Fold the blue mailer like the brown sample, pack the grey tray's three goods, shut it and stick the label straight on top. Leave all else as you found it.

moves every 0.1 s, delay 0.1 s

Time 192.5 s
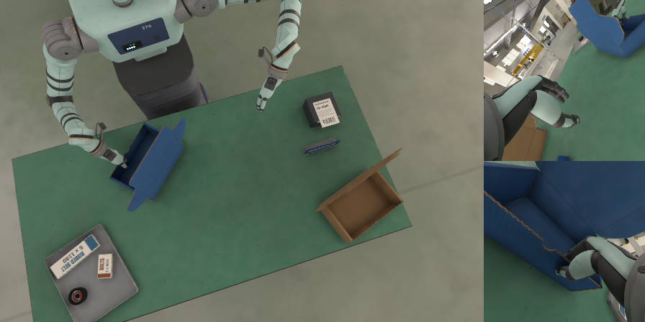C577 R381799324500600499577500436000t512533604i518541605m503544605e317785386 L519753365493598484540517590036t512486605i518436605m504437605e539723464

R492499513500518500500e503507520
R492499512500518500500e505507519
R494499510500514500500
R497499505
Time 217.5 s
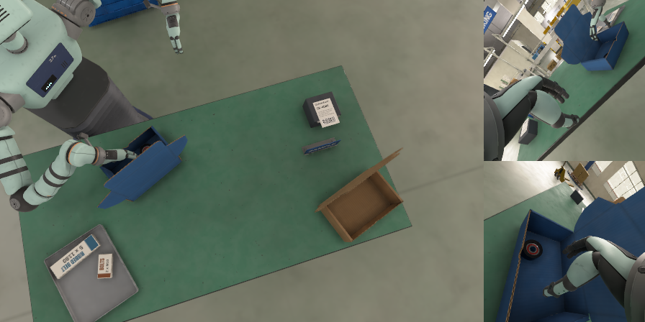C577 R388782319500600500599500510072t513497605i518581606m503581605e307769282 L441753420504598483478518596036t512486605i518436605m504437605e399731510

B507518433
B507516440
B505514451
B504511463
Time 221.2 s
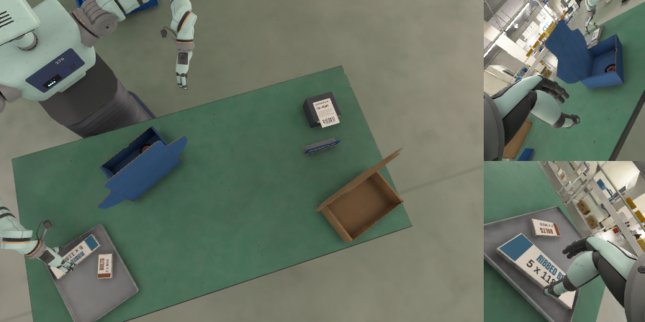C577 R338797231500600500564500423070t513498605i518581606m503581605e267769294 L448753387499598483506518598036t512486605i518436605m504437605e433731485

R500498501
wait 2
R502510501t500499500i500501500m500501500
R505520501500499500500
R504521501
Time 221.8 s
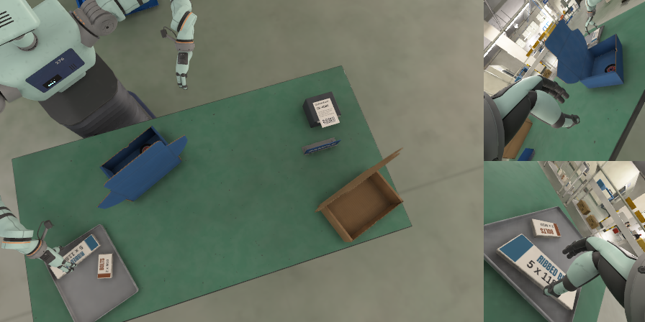C577 R339799231500600500564500423070t513498605i518581606m503581605e268769295 L448753387499598482506518598036t512486605i518436605m504437605e433731485

R501518501
R499515501
R499511501
R499505501
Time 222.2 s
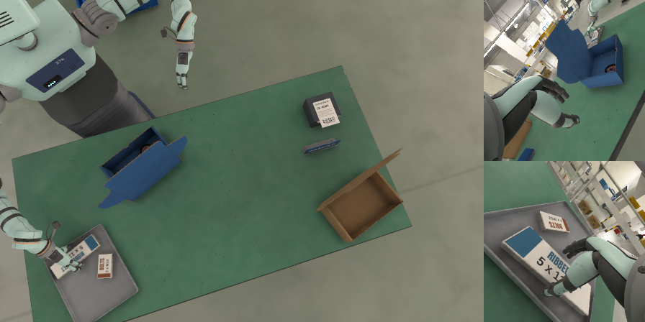C577 R340807231500600500564500423072t513497605i518582606m503581605e269773296 L448753387499598483506518598036t512486605i518436605m504437605e433731485

hold
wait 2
Rt500505500i500496500m500496500
R499499500
Rt500504500i500496500m500495500
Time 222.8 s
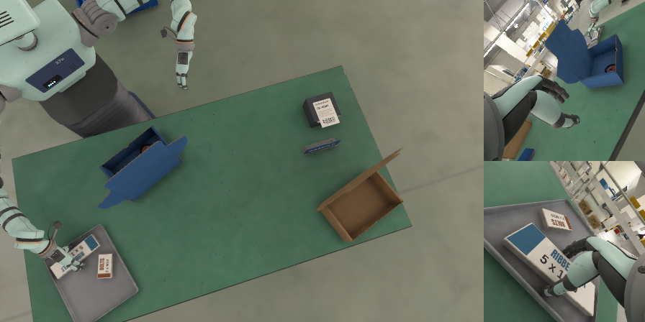C577 R340809231500600500564500423070t513498605i518581606m503581605e269774297 L448753387499598483506518598036t512486605i518436605m504437605e433731485

Rt500504500i500497500m500495500
Rt500504500i500496500m500495500
Rt500504500m500495500
Rt500504500i500497500m500495500
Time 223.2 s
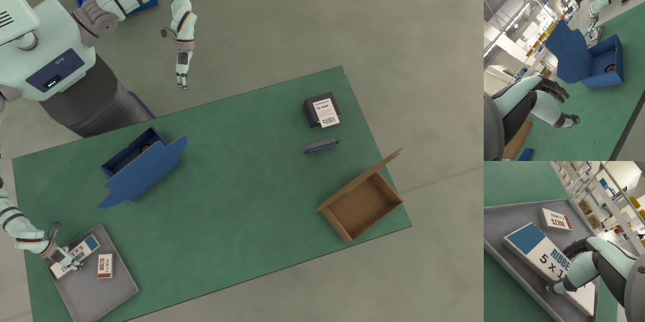C577 R340809231500600500564500423059t513504605i518575606m503574605e269774297 L448753387499598483506518598036t512486605i518436605m504437605e433731485

Rt500504500i500497500m500495500
Rt500499500i500496500m500500499
Rm500501500
Rt500501500i500501500m500499500
Rt500506500i500499500m500497500
Rt500511500i500496500m500496500
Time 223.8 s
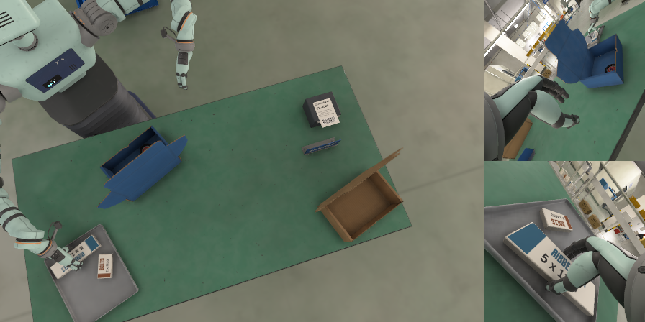C577 R340809231500600500564500423053t513506605i518572606m503571605e269774297 L448753387499598483506518598036t512486605i518436605m504437605e433731485

Rt500512499i500493499m500496499
hold
Rt500511499i500493499m500494499
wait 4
R499497501
hold
R500491501
R500481501
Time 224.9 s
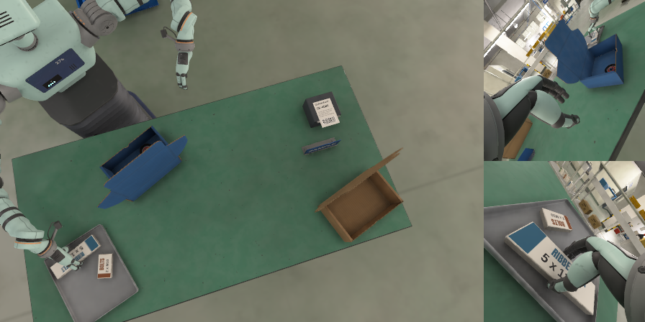C577 R340809231500600500564500423051t513507604i518570605m503570605e269773296 L448753387499598483506517598036t512486605i518436605m504437605e433732485

R499475501
R499473501
R499478500
R499488500
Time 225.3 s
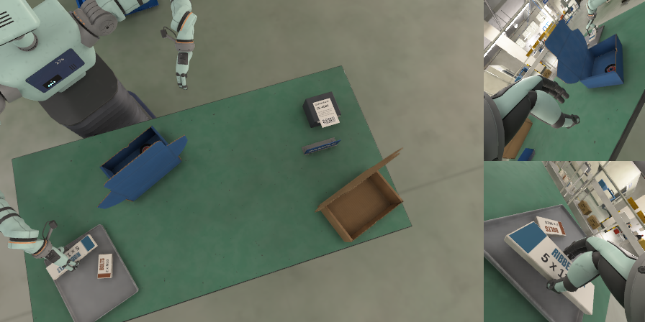C577 R340799231500600500564500423051t513507604i518570605m503570605e269769294 L448753387499598483506518598036t512486605i518436605m504437605e433731485

hold
hold
R500478513
R500460525e492490497
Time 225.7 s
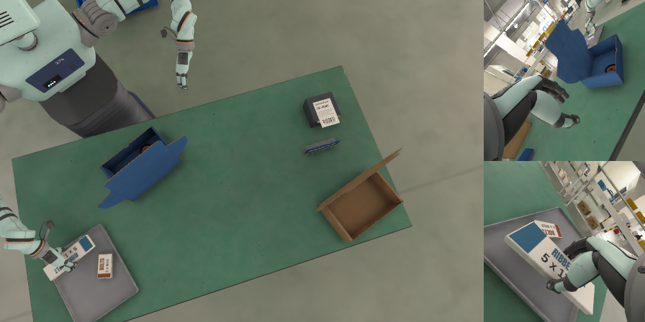C577 R340797232500600500564500423051t513507604i518570605m503570605e268768294 L448753387499598483506517598036t512486605i518436605m504437605e433732485

R500459535
R500467542
R501478548
R501488553501499500500
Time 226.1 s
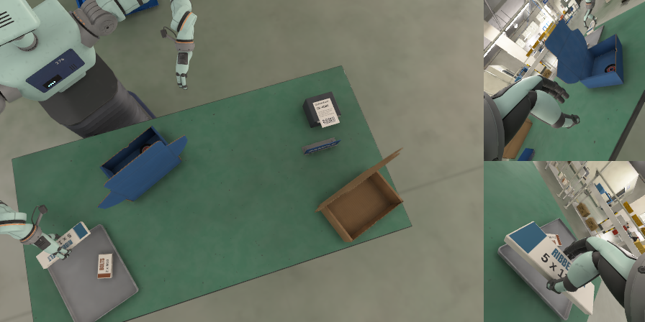C577 R341782248500600499564499423051t513507604i518570605m503570605e261764294 L448753387499598483506518598036t512486605i518436605m504437605e433732485

R503493554
R507495553501499500500t501511499i499494500
R516496551e511499496
R525496547501499500500e526501492
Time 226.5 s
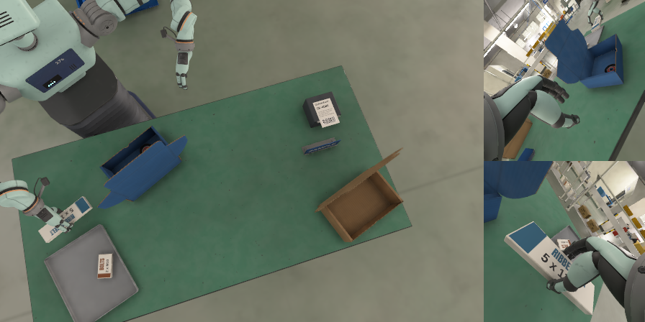C577 R343780268500600499565499424051t513507604i518570605m503570605e258762294 L448753387499598483506517598036t512486605i518436605m504437605e433732485

R534497541e538502490
R540498535e547503491
R543499531
R544499530500499500500
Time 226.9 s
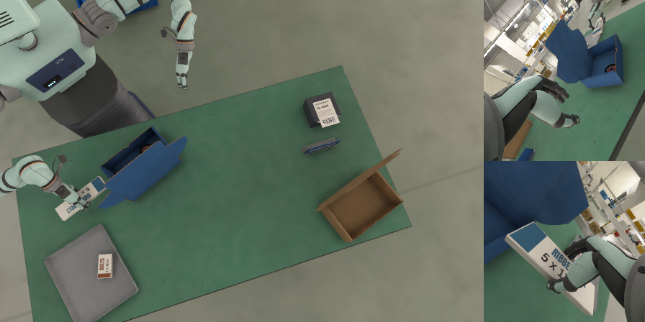C577 R357779285500600500565500424051t513507604i517570605m503570605e273762291 L448753387499598483506517598036t512486605i518436605m504437605e433731485

R544498530
R544498530e553502507
R543499529e551503511
R543499529e550501514
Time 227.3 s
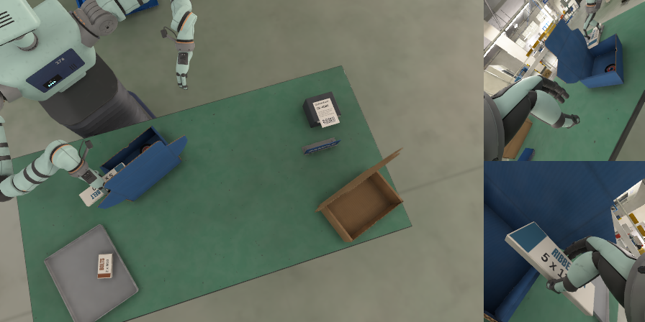C577 R377780298499600500566500425051t513507604i517570605m503570605e296762291 L448753387499598483506517598036t512486605i518436605m504437605e433731485

R544499529
R542500528501499499500
R531505522
R519511514
